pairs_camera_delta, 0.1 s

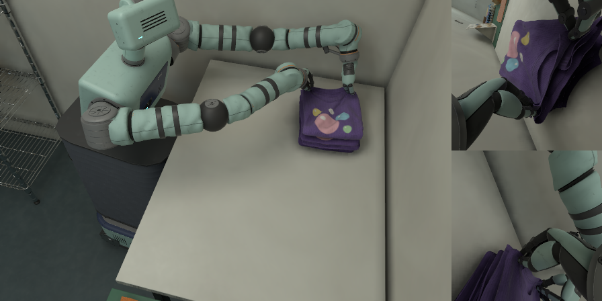R 295 -222 1364, 50 50 71, 25 -87 44, 0, tips 13 36 103, 18 48 105, 4 47 104. L 437 -209 1352, 37 50 79, 14 -87 48, 0, tips 11 -31 106, 19 -39 104, 3 -41 106. Base. Camera 1018, 0 -62 -79

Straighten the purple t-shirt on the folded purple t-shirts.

R: position x=-1 y=+2 z=+3 rotation rx=+0.5 ry=-0.1 rz=+0.1 thumb thumb_x=+1 thumb_y=+6 thumb_z=-2 index index_x=-1 index_y=-5 index_z=-2 middle middle_x=+0 middle_y=-1 middle_z=-1 | L: position x=+0 y=+1 z=+4 rotation rx=+0.5 ry=+0.5 rz=-0.1 thumb thumb_x=+3 thumb_y=-17 thumb_z=-6 index index_x=-2 index_y=+8 index_z=-4 middle middle_x=+1 middle_y=+6 middle_z=-3 | base forward=+0 left=+0 turn_left=+0.0
